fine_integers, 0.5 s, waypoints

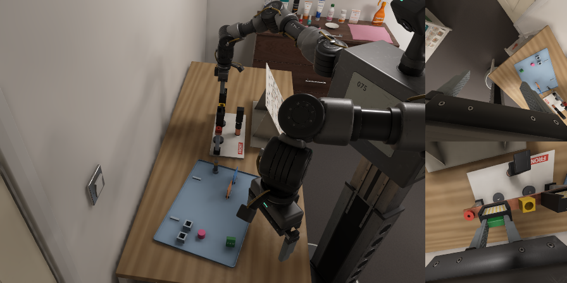R 164 -793 1012, 0 0 -100, 54 84 0, 34. L 608 177 1338, 0 0 -100, 0 -100 0, 110. Base. Camera 929 482 1952, -37 -65 -66, -89 46 5
16406,-79316,101204,8846,30113,-28,3377,60846,17651,133835,-31413,8,7,11000,0,0,0

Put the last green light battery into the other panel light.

16561,-78960,102994,8843,30112,-46,4581,60826,17694,133854,-31418,20,-3,11000,-3,-17,7
